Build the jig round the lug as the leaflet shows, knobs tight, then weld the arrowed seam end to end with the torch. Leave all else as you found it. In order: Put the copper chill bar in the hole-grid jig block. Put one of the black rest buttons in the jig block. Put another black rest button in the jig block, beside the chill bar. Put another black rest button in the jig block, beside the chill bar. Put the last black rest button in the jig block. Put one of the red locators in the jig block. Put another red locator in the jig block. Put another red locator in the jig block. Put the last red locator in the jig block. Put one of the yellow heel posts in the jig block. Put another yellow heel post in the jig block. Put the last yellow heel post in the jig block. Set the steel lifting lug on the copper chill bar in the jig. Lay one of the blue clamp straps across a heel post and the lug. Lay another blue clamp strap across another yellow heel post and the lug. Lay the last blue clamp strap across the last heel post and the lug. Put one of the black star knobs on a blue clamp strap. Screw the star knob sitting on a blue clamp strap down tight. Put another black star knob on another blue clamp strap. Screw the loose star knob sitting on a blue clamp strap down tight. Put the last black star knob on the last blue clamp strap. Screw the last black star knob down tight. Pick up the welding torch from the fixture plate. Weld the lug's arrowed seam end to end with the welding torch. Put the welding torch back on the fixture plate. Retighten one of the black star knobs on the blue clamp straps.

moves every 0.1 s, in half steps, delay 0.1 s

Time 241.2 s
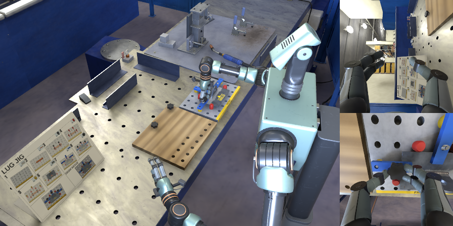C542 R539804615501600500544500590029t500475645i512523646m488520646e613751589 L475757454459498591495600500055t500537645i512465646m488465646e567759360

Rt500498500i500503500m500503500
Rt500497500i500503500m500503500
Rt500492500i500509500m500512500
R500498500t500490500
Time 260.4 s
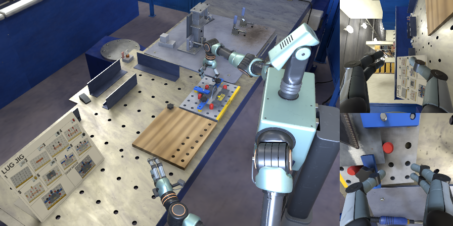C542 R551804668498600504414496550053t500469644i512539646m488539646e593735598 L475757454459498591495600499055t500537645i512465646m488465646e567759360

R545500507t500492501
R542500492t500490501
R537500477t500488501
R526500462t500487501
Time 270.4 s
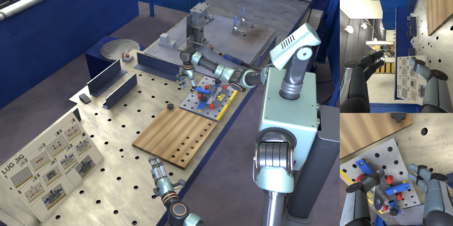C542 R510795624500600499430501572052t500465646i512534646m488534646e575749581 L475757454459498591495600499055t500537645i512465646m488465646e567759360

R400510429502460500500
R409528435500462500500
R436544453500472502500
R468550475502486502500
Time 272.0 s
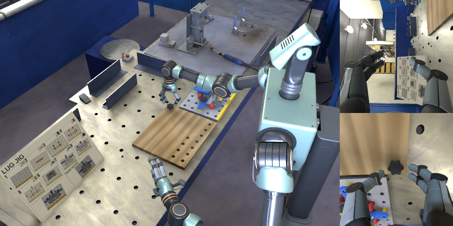C542 R489805610500600500413500549052t500465646i512534646m488534646e558746569 L475757454459498591495600500055t500537645i512465646m488465646e567759360

R504506499
R505512497
R505518497
R505520497500498498500
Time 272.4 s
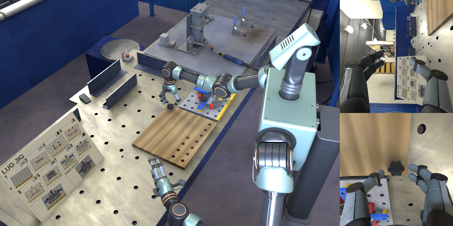C542 R489808610500600500413500549052t500465646i512534646m488534646e558746569 L475757454459498591495600500055t500537645i512465646m488465646e567759360

R505518497
R502516498500500500500
R502510498
hold
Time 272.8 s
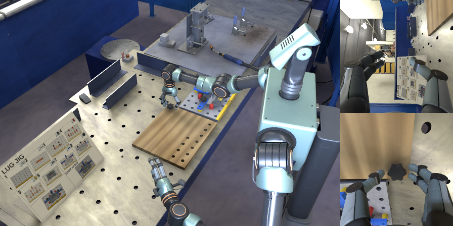C542 R489812610501600500413501549052t500465646i512534646m488534646e557746569 L475757454459498591495600500055t500537645i512465646m488465646e567759360

hold
hold
Rt500509500i500492500m500492500
Rt500512500i500488500m500488500
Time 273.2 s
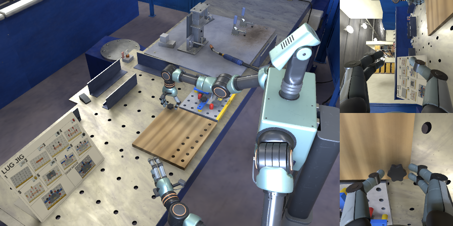C542 R489812610501600500413500549050t500466646i512533646m488533647e557746569 L475757454459498591495600500055t500537645i512465646m488465646e567759360

Rt500512500i500488500m500488500
Rt500504499i500497500m500497500
Rt500512496i500492498m500492498
Rt500521492i500485495m500485495
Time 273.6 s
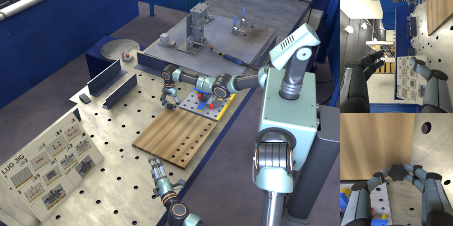C542 R489812610501600500413500549033t500475645i512525647m488525647e557746569 L475757454459498591495600500055t500537645i512465646m488465646e567759360

R504486501t500524490i500482493m500481493
R506466501500498500500t500524490i500480493m500479493
R522448513500488500500
R547436530500470500500i500481494
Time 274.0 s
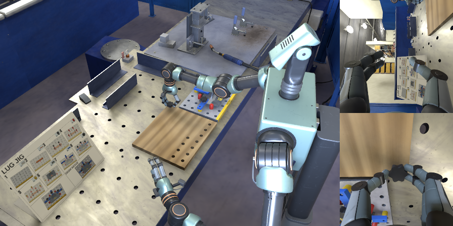C542 R491806611501600500411500545030t500477645i512524646m488524646e560747570 L475757454459498591495600500055t500537645i512465646m488465646e567759360

R570440547498454500500m500480494
R588456560498442500500
R597478566498436500500
R598490569500434500500
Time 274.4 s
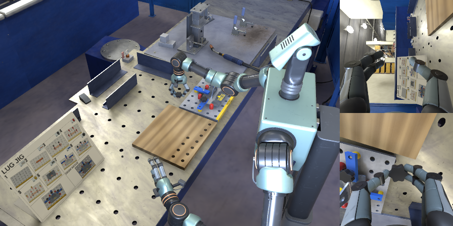C542 R508797622500600500400500508030t500477645i512524646m488524646e574750580 L475757454459498591495600500055t500537645i512465646m488465646e567759359

R599498567500434500500t500522491
R601498567500432500500
R597500566500434500500
R593504564500436500500
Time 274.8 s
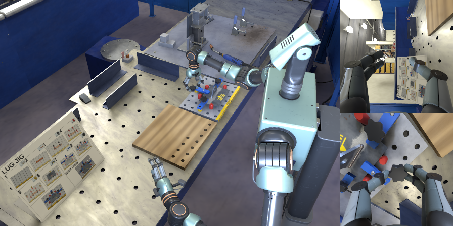C542 R528797636500600500408500460030t500477645i512524646m488524646e593748590 L475757454459498591495600499055t500537645i512465646m488465646e567759360

R577512552498448500500
R552518535500464500500
R529518518500480498500i500482495m500481494
R511506504
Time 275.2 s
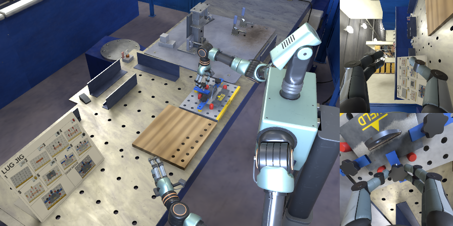C542 R540801644500600500423500436030t500477645i512524646m488524646e602744594 L475757454459498591495600499055t500537645i512465646m488465646e567759360

hold
R503496496502500500500
R503498496t500521492m500482494
hold
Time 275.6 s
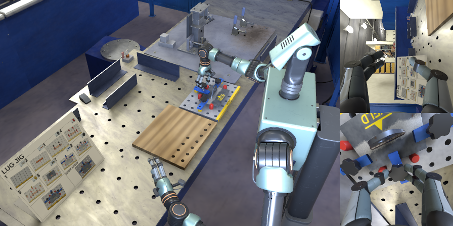C542 R541801644501600500423501436030t500477645i512524646m488524646e602744594 L475757454459498591495600500055t500537645i512465646m488465646e567759360

Rt500520492i500483494
hold
hold
hold
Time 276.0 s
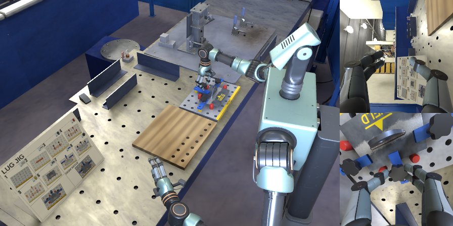C542 R540801644501600500423501436030t500477645i512524646m488524646e602744594 L475757454459498591495600499055t500537645i512465646m488465646e567759360

hold
hold
hold
hold
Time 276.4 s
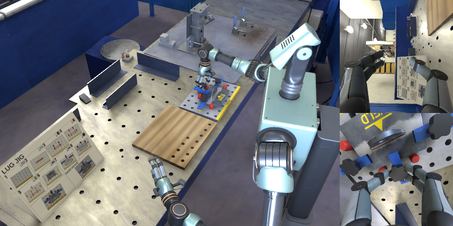C542 R541801644501600500423501436030t500477645i512524646m488524646e602744594 L475757454459498591495600500055t500537645i512465646m488465646e567759360

hold
hold
R503498496498500502500
hold
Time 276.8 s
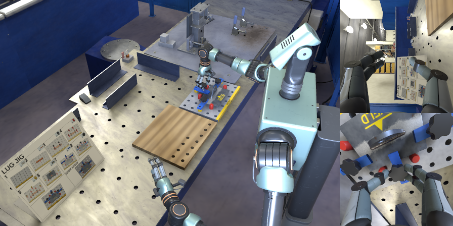C542 R540801644500600500423500436030t500477645i512524646m488524646e602744594 L475757454459498591495600499055t500537645i512465646m488465646e567759360

R502500498498500502500
R502504498
R501506496
R503506496
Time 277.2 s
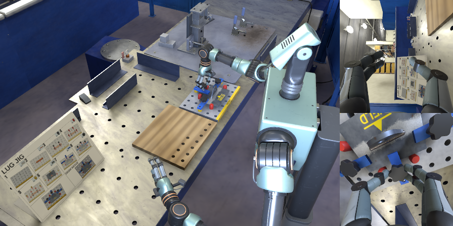C542 R541802644500600499423499436030t500477645i512524646m488524646e602744594 L475757454459498591495600499055t500537645i512465646m488465646e567759360

R502506498
R502506498
R502504498
hold
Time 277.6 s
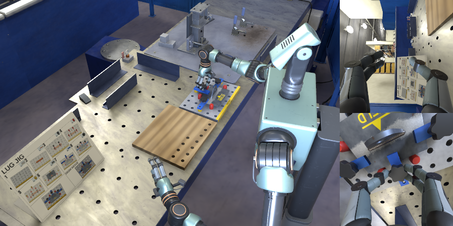C542 R540803644499600499423499436030t500477645i512523646m488524646e602745594 L475757454459498591495600500055t500537645i512465646m488465646e567759360

hold
R502498498500500500500
hold
hold
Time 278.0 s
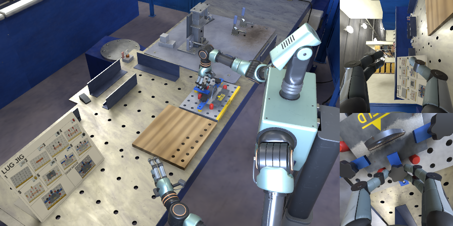C542 R540803644499600499423498436030t500476645i512523646m488524646e602745594 L475757454459498591495600499055t500537645i512465646m488465646e567759360

hold
hold
hold
R502500498500518500500
